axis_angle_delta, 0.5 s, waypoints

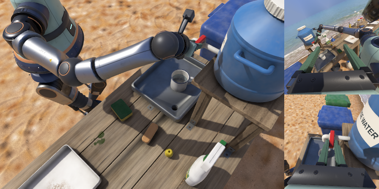R 667 -309 343, 57 59 -57, 72 -70 -1, 16. L 252 114 539, 26 -93 -25, -95 -20 -23, 80. Camera 478 -797 807, -1 54 -84, 100 -5 -4

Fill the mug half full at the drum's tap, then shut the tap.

right position: 0.1 0.0 -0.1; rotation: 0.02 -0.26 0.97 0.7; gripper: 4.0
left position: 0.1 -0.1 0.0; rotation: 0.44 0.86 -0.26 0.1
